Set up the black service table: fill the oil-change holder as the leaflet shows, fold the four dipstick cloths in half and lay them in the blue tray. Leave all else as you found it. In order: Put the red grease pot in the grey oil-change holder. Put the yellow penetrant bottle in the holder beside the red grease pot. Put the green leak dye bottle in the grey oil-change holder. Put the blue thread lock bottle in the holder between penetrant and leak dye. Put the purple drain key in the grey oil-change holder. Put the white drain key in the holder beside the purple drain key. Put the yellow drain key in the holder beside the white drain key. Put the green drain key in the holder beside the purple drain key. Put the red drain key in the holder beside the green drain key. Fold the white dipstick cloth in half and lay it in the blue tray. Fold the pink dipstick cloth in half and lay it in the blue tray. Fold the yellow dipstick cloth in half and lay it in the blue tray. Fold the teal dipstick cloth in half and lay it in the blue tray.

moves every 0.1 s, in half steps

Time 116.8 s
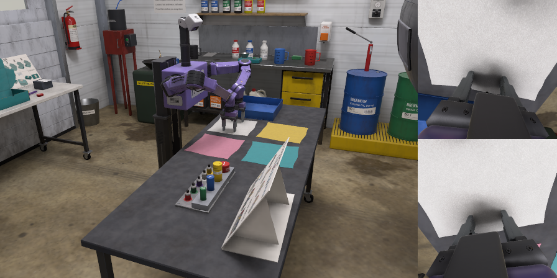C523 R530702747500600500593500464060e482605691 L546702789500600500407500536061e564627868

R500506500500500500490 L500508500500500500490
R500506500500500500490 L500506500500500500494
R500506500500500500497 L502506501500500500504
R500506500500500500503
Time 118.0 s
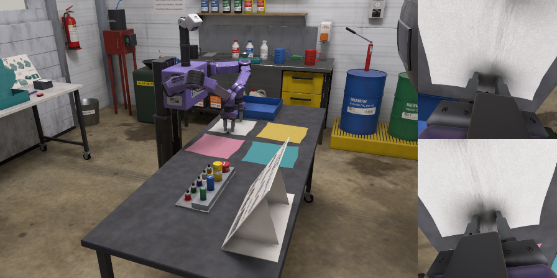C523 R529702747500600500593500464038e482605691 L545702789500600500407500536039e564627868

R501506498500500500495 L503504499500500500494
hold
R503504499500500500492 L503506499500500500494
hold
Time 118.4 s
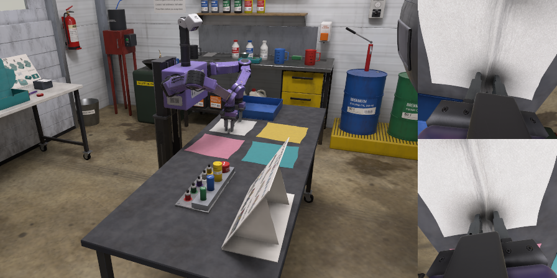C523 R529702747500600500593500464027e482605691 L546702789500600500407500536029e564627868

R501506498500500500496 L502506501500500500495
hold
R501506498500500500492 L502506501500500500493
hold
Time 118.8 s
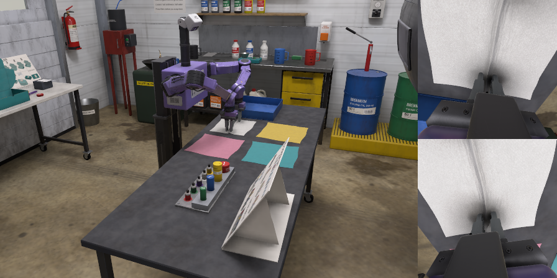C523 R529702747500600500593500464018e482605691 L546702789500600500407500536019e564627868

R501504498500500500495 L502506501500500500494
hold
R501506498500500500493 L502506501500500500493
R501506498500500500493 L502506501500500500493
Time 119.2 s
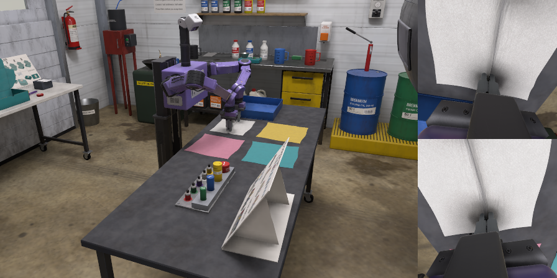C523 R530702747500600500593500464006e482605691 L546702789500600500407501536005e564627868

hold
hold
hold
hold
hold
hold
R500504500
hold
R500506500
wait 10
R500504500
hold
R500506500
hold
hold
hold
hold
hold
hold
hold
hold
hold
R500504500
hold
R500506500
hold
hold
hold
hold
hold
hold
hold
hold
hold
R500504500
hold
R500506500
hold
hold
hold
hold
hold
hold
R500500500 L500500500
R500494500 L500494500
R498482499 L502482501502500501500
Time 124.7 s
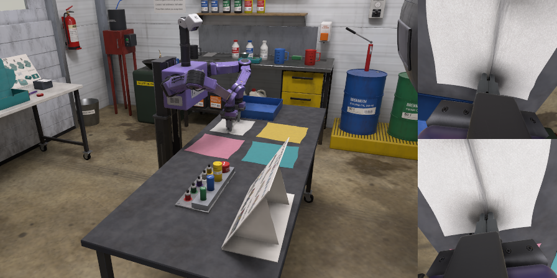C523 R530701747500600500593500464005e482605691 L546701789500600500407500536004e564626868

R498466499500500500495 L502466501502500501495
R498452499 L500452500
R500444500 L500444500
R501436498e475476496 L500436500e496470507
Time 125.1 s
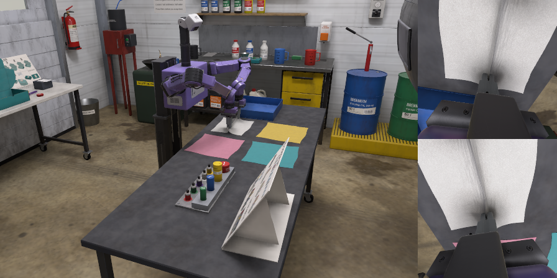C523 R529696747500600500593500464002e480601691 L546696789500600500407500536002e564622869

R500430500 L500430500
R500424500 L500424500
R500418500 L500418500
R500416500 L500416500e490456506
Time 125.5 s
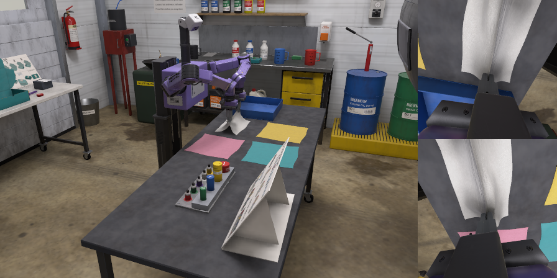C523 R530685747500600500593500464002e475597691 L546685789500600500407500536002e563616870

R500414500 L500414500e488458505
R500416500 L500414500
R500416500 L500414500
R500414500e475474505 L500414500
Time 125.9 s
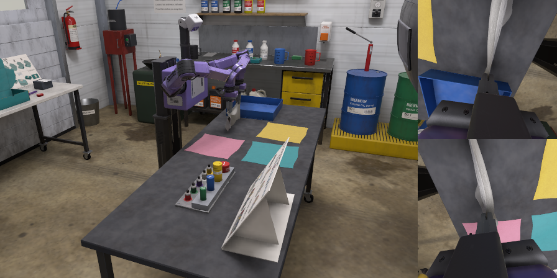C523 R530669747500600500593500464002e470591692 L546669789500600500407500536002e560609871

R500416500 L500416500
R500422500 L500422500e486462502
R501430498 L500430500e488470501
R500446500 L500448500e491478500
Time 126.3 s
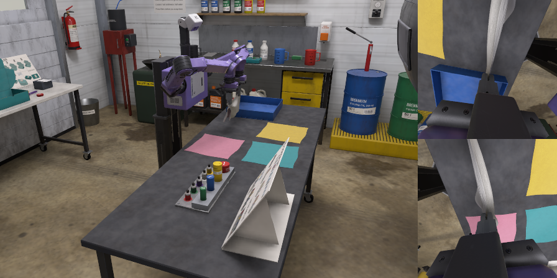C523 R530656746500600500593500464002e466587693 L546656788500600500407500536002e558602872

R500462500 L500464500
L500480500
hold
R500498500
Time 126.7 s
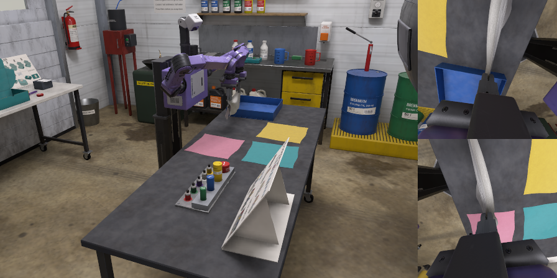C523 R530651746500600500593500464002e465585694 L546651788500600500407500536002e557600871

hold
hold
hold
hold
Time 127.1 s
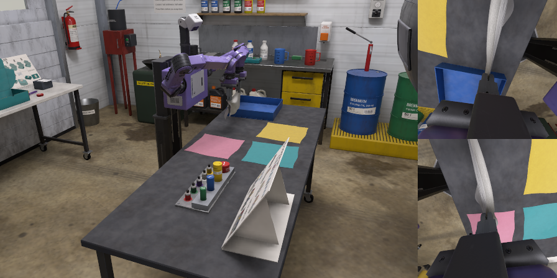C523 R530651747500600500593500464002e465585694 L546651789500600500407500536002e557599871

hold
hold
L500500500500502500500
hold
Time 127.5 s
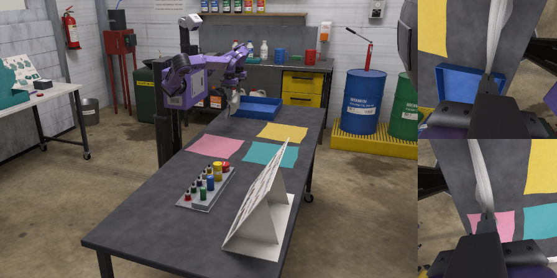C523 R530651747500600500593500464002e465585694 L546651788500600500407500536002e557600871

hold
hold
hold
B500500503
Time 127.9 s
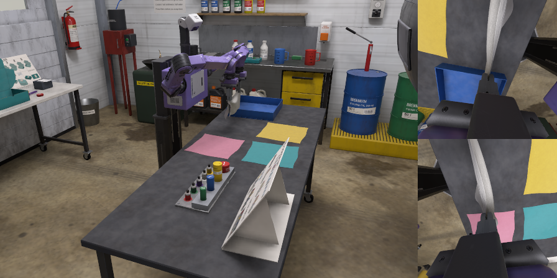C523 R530651747500600500593500464002e465585694 L546651788500600500407500537002e557600871

B500500514
B500500532
R501500503 L501500503 B500500551
L502500505 B500500564
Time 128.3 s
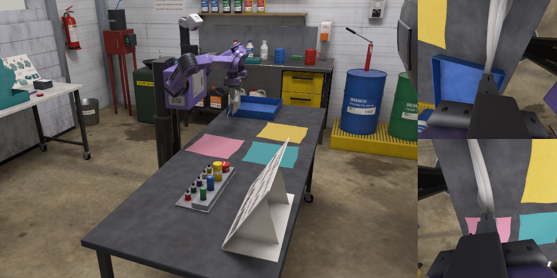C523 R534651752500600500596500471002e474585695 L547651795500600501404500529002e552600879

R502500505499498502500 B500500571
L500500504500498500500 B500500572
B500500567
L498500499 B500500557
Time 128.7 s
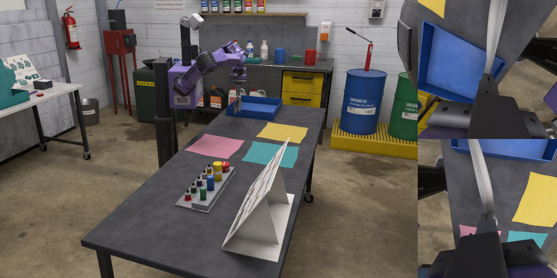C523 R545651772499600500600501493002e496585703 L549651817500600500400500507002e537600898

B500500543
B500500526
R500500496
L500500496
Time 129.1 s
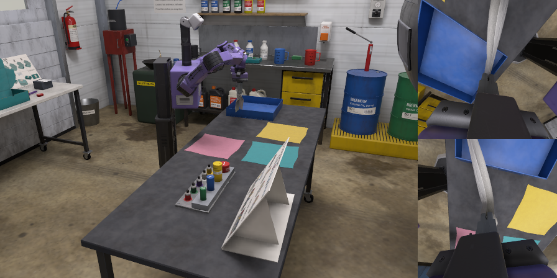C523 R547651779499600499600501500002e506585707 L548651824500600500400500501002e529600905

hold
hold
hold
hold
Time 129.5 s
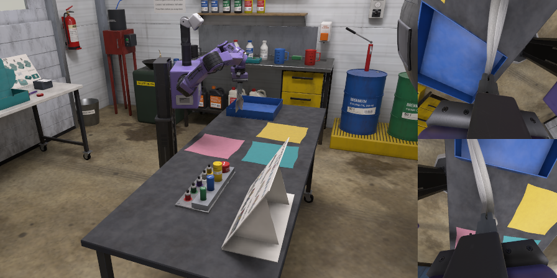C523 R547651778500600500600500500002e505585706 L548651823500600500400500501002e529599904

hold
hold
hold
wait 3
R507500504500502500500 L509500505500502500500
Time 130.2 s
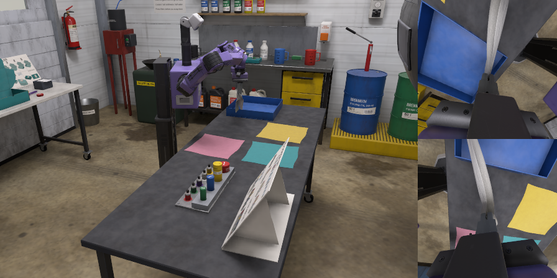C523 R547651778500600500600500500002e505585706 L548651823500600500400500501002e529599904

R517500511500506500500 L524500510500504500500
R538498522500510500500 L550498521500508500500
R555498533500512500500 L574498532500512500500
R567498539501514498500 L590498540500514500500e508528511
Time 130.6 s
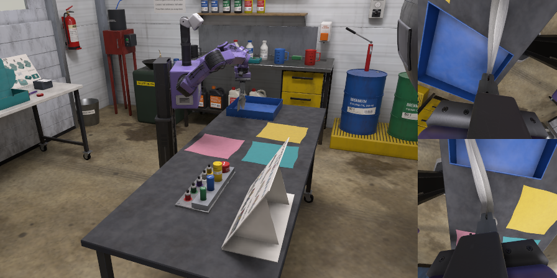C523 R553651781499600500600501494002e508584711 L556651826499600500400499506002e529601905

R572498544501516498500 L595498543500516500500
R572498544501516498500 L597498544500516500500
R572498544501516498500e542506562 L598498542499516497500
R572498544501516498500e541510564 L596498541499516497500
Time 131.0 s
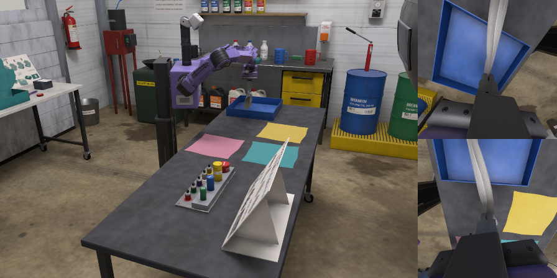C523 R565651789499600500599501485002e515584720 L572651833499600500401499515002e531605906

R574498545501516498500e540514566 L596498541501516498500
R574498545500516500500e538514569 L596498541501516498500
R574498545500516500500e537516571 L597498539501514498500
R574498545501516498500e536520573 L597498539501514498500
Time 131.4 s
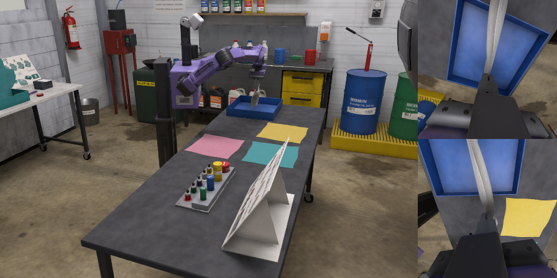C523 R575651795499600500597501478002e522586732 L585651839499600500403499522002e534609903

R573498547499516497500e534524574 L597498539501516498500
R571498546499516497500 L597498539501516498500
R571498546499516497500 L593500537499516497500
R566502541501514498500 L588502534499514497500e522522453
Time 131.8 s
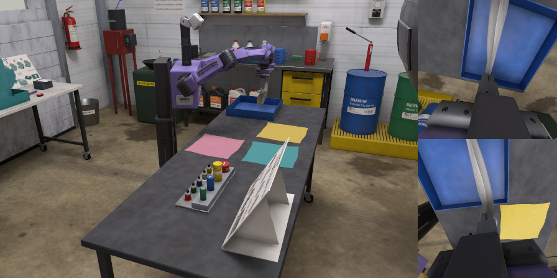C523 R589650803500600499595500468002e527590744 L603650846499600500405499532002e537611897

R562508537501514498500 L581508531499514497500
R550518530501510498500 L566518525
R540528523499508497500 L552528518500508496500
R527540514498504495500 L533540510
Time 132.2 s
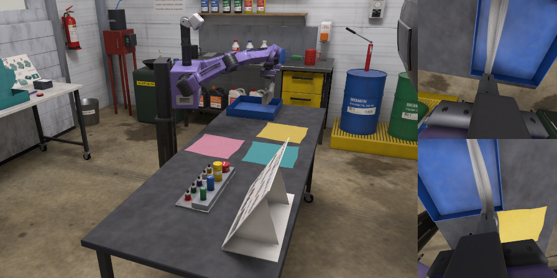C523 R597653808500600500593500463002e530597755 L613654850500600500407500537002e541615890

R517548507 L521546504498504495500
R511550501498502495500 L511548501
R505546498 L507546499498500495500
R504536497 L504536497
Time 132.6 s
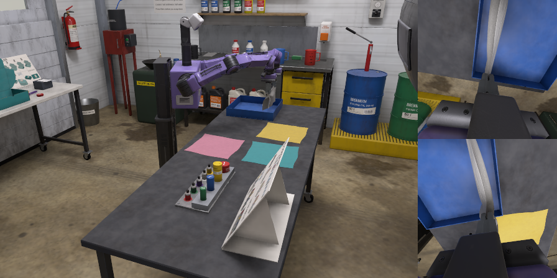C523 R599660808503600499592497462002e532600757 L616660850502600499408502538002e541618890

R501526498 L503526499499500497500
hold
R500506500 L500504500
hold
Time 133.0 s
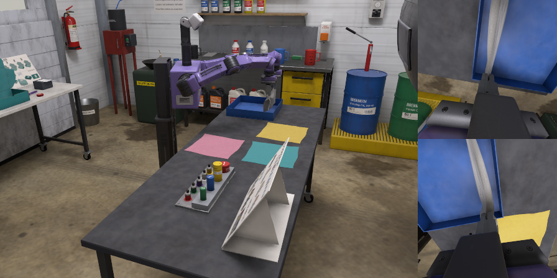C523 R599664808503600499592497462002e532601756 L616664850503600498408504538002e541620891

hold
hold
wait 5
R498504499499500497500 L497506501
R496512500497500496500 L495514502499500497500
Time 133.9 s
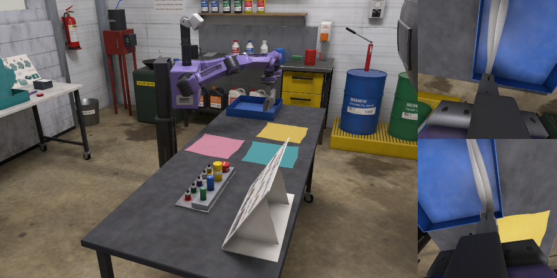C523 R599664808503600499592496462002e532601756 L616664850503600498408504538002e541620891

R489524503497500494500 L489526503498500495500e493518530
R483536507496500491500 L484536505497500492500e489524544
R475542509497500489500 L476542508497500489500e481530558
R472542510496500487500 L471540512495500488500
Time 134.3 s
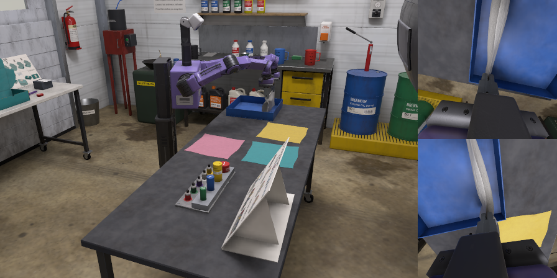C523 R596670809508600496592491462002e532600755 L613670851508600497408509538002e540623897

R467538512496500487500e494482490 L466538514495502488500
R464536513496500487500 L463536515495502488500
R461536514495500488500 L460536516495500488500
R463538515495500488500 L462538516495500488500
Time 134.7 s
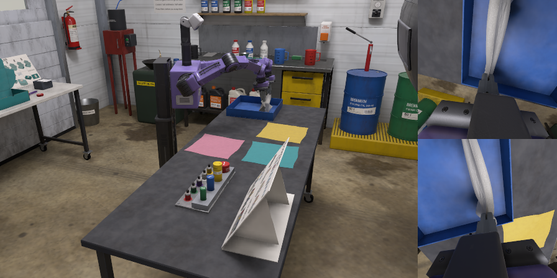C523 R590676811516599494591483463002e530596754 L607676853515599494409516538002e535627908

R463538515495500488500 L463538515493500487500
R463538515495500488500 L463540515495500488500
R463538515495500488500 L464540513495500488500
R464540513495500488500 L466540514495500488500e461524545
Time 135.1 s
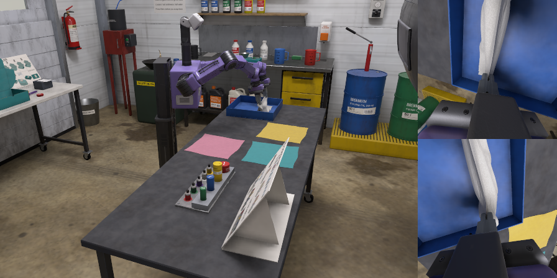C523 R585681814521597491590477463002e529594756 L602681855521597492410523537002e529630917

R466540514495500488500 L466540514495500488500e463524541
R468540513495500488500 L468538513495500488500e461524541
R470540514495500488500 L468538513497500489500e464522535
R471538512497500489500 L471538512497500489500
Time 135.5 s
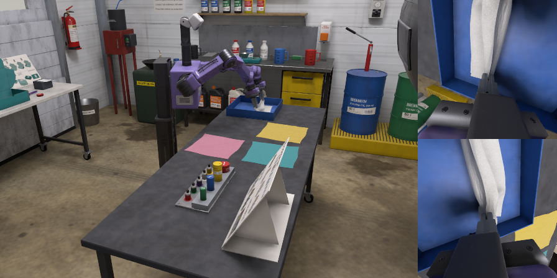C523 R580688816528595488588470464002e527592761 L597688858527596489412529536002e523634923

R470536509497500489500 L471536512497500489500
R472534510497500489500e493500530 L472536510496500491500
R472532510496500491500 L472532510496500491500
R475530509496500491500e499508524 L475530509496500491500
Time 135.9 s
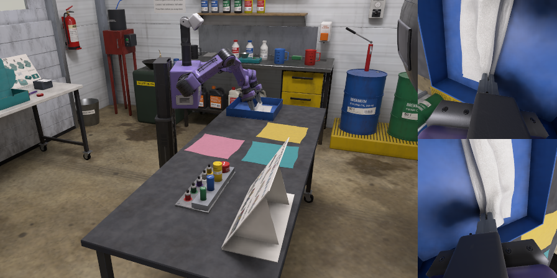C523 R575694818534593486586463465002e526592766 L592694860533593487414536536002e517636928

R478526507496500491500e501510516 L478524509496500491500
R481520506497500492500e503510511 L480520508497500492500
R486514506498500495500e504510505 L486514506
R491508504e507510499 L491510504499500497500
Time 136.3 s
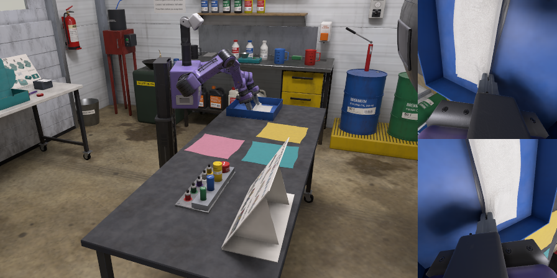C523 R572697819538591485584459465002e526593768 L589697861537592485415540535002e513637931

R495506502e505508498 L495506502
Re504504497
R500502500
hold
hold
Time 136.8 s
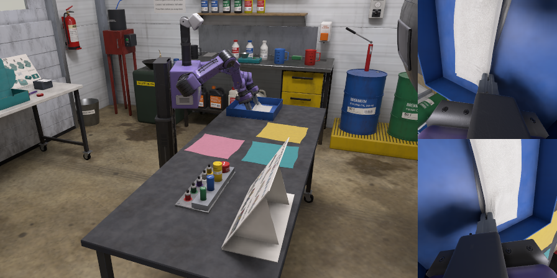C523 R572698819538591485584459465002e526594768 L588697861538591485415541535002e512637932

R497498501497500496500e501502498 L499504502499500497500
R495494502497500494500e501500498 L496504503497500494500
R489492503495500488500e498500504 L493500505495500488500
R486490506493500483500e496500512 L487498507493500483500
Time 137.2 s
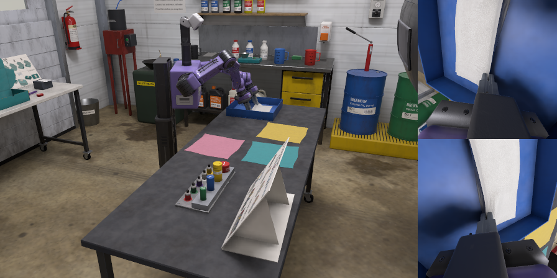C523 R571697819540590483583456466002e527595768 L588697861540590483417544534002e510637933

R482492509491500478500e495502518 L485496508490500479500
R482494509490500477500e495506522 L482494509490500477500
R482498509490500477500e496508525 L482496509491500478500
R483500507490500479500e496510525 L483500507492500480500
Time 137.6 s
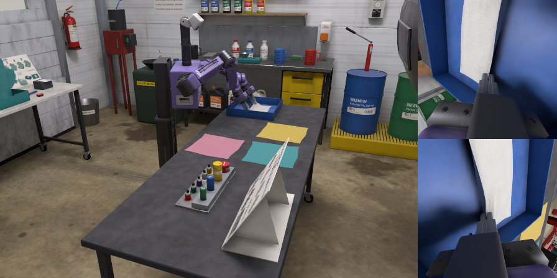C523 R568696821551584479577445468002e526595771 L585697863551584479423555531002e503637937

R487502504493500483500e497508519 L487502504495500484500
R491502504e501508512 L492502503495500488500
R495500502498500495500e503506504
hold
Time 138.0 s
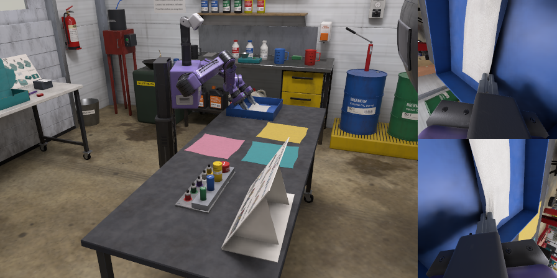C523 R566696822557579476573438470002e526597773 L583697863557579476427562530002e499637939

hold
hold
R500500500500500500522 L500500500500500500522
hold
